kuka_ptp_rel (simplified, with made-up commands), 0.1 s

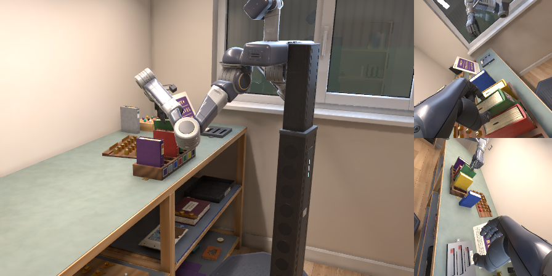R joints 80 64 -51 110 98 -98 -39, 386 -296 264, 14 0 -99, 46 88 7, 42, tips 15 18 124, 21 75 125, 4 75 125, -12 76 122, -28 78 109. L joints 73 57 -60 102 99 -97 -51, 397 243 201, 2 -14 -99, -23 96 -14, 14, tips 15 -27 124, 16 -67 126, 7 -45 63, -10 -43 56, -22 -41 51. Torso joints 626. Base. Camera -615 1542 590, 50 -82 -28, -85 -53 2

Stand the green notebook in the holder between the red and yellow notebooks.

R: GRIP(42.3)
L: PTP_REL {A1 -0.14, A2 -0.28, A3 -0.25, A4 -0.27, A5 -0.40, A6 0.21, A7 -0.34}
L: GRIP(0.0)
